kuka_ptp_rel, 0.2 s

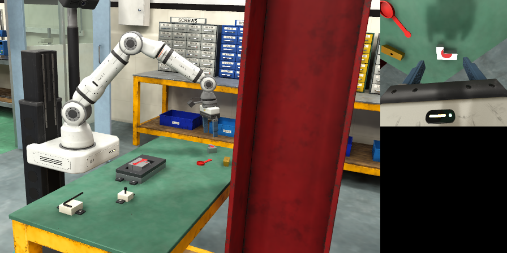R joints -22 33 88 -1 53 -25, 625 231 94, 10 3 -99, -74 67 -6, 82. Torso joints 389. Base. Camera 1186 -1329 573, -38 89 -27, 91 40 5

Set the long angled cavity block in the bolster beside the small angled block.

PTP_REL {A1 -0.87, A2 4.28, A3 -5.02, A4 0.28, A5 5.02, A6 2.88}
